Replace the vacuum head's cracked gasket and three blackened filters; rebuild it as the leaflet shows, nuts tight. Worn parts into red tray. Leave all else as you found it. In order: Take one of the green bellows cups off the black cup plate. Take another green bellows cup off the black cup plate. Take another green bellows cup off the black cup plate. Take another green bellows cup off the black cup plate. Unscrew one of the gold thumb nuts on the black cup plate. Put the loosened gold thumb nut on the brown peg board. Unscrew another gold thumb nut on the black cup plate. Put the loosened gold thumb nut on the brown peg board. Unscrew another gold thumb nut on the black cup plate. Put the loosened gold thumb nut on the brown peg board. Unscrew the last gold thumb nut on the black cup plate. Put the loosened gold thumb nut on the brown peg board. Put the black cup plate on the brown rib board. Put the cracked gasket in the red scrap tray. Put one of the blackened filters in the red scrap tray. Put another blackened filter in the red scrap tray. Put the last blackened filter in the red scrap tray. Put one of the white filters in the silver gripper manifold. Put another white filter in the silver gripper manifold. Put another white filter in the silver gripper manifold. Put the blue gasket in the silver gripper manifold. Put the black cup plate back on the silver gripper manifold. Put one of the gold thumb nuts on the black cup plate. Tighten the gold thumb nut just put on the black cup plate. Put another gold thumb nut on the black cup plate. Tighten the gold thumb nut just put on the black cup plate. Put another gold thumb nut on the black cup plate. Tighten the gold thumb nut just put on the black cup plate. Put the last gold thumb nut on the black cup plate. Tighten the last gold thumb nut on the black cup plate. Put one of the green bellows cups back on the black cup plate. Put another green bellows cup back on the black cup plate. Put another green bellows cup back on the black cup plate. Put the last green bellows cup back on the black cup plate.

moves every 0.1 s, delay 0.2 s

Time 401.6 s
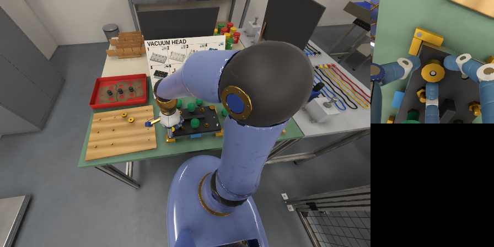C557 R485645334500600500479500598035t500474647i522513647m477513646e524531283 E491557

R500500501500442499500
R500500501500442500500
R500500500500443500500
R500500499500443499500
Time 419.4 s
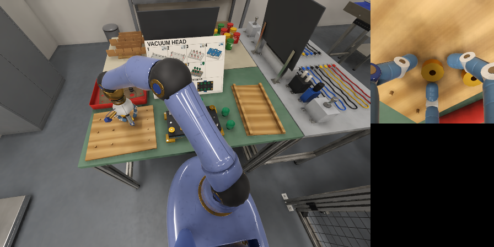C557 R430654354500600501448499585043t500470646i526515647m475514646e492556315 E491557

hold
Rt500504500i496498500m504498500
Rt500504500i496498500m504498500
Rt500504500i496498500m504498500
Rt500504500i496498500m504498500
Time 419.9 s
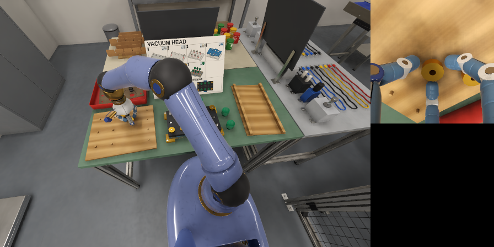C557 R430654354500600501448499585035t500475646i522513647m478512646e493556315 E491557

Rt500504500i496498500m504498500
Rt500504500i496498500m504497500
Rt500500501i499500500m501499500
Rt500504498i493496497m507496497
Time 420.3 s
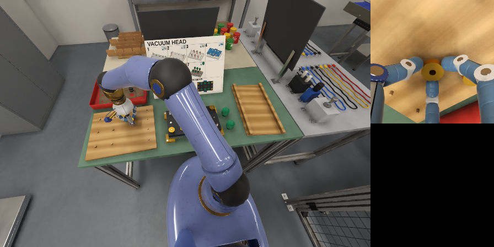C557 R430653354500600501448499585026t500479647i518511647m482510647e493556315 E491557

Rt500509495i487493493m513493493
Rt500513493i483490490m517490490
R500492500i484491491
R500479500t500511495i485492492
R502463500500498500500
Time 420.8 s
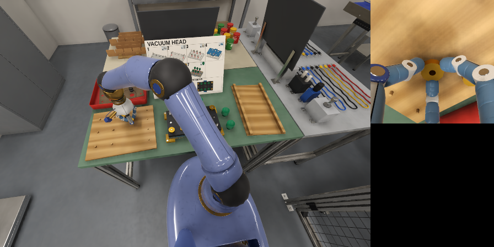C557 R430653354500600500448500585023t500480646i517509646m483510646e493555314 E491557

R504449500500493500500
R516450498500485500500
R537465496499476499500
R554482494499470499500
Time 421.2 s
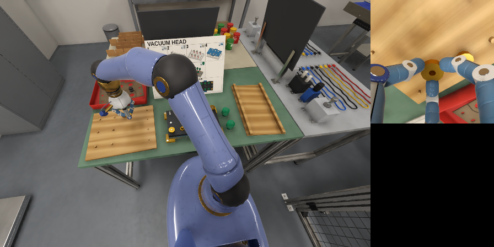C557 R431636354499600501442499581023t500481646i517509646m483510646e499548310 E491557

R561493494500469499500
R563498493500468499500
R564500493499468499500
R564501493499468498500
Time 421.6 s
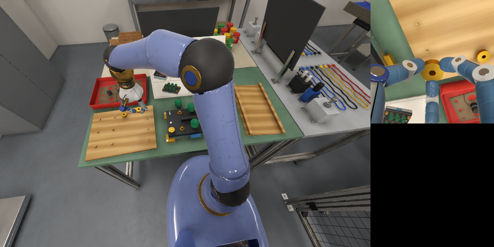C557 R454629351499600501413499549023t500481646i517509646m483510646e516537301 E491557

R564501493500468498500
R564500493500467499500
R564500493499468499500i484494492
R564500494499468498500
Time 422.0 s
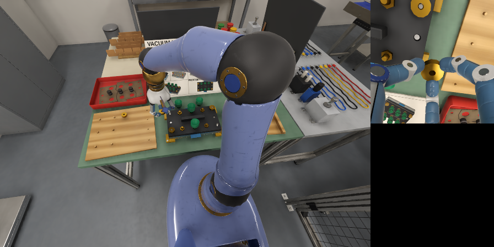C557 R481629348499600501400499503023t500481646i517509646m483510646e527531287 E491557

R564500493500468498500
R564500493500468498500
R564500493499468498500
R562501494499469499500
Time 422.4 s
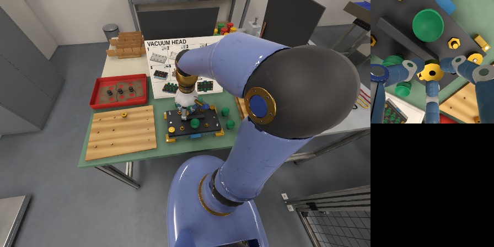C557 R509629345499600501410499456023t500481646i517510646m483510646e531529274 E491557

R560502494500470499500
R549506494500474499500
R531513496500480498500
R515514499500487498500
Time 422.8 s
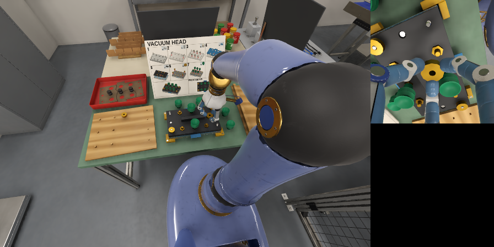C557 R534630343499600500438499421023t500481646i517510646m483510646e532529271 E491557

hold
R502501499
hold
R500500500
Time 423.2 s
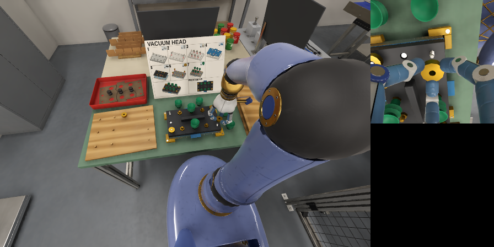C557 R540634342500600500452500413023t500481646i517510646m483510646e533529272 E491557

R500504501500498500500
R500511501500495500500
R500515501500494500500
R500514500500494500500
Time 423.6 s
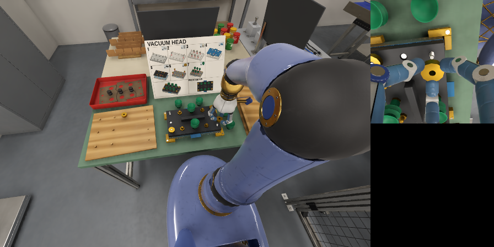C557 R540635342500600500453500412023t500481646i517510646m483510646e533529274 E491557

R500510499500495500500
hold
hold
hold
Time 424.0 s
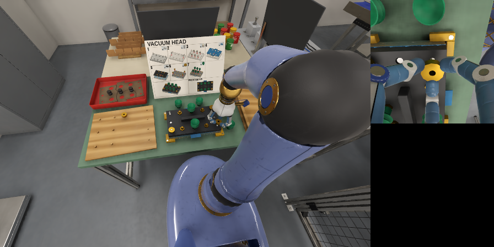C557 R540641342500600500461500408023t500481646i517510646m483510646e534529277 E491557

R500501501
R500503501
R500505500
R500505500
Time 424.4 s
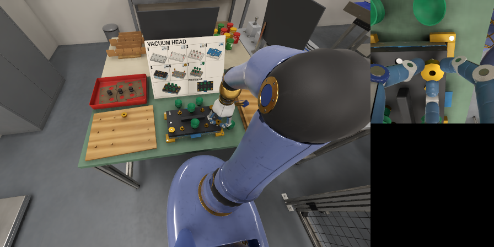C557 R540641342500600500461500408023t500481646i517510646m483510646e534529277 E491557

R500505500
R500506500
hold
R500501500
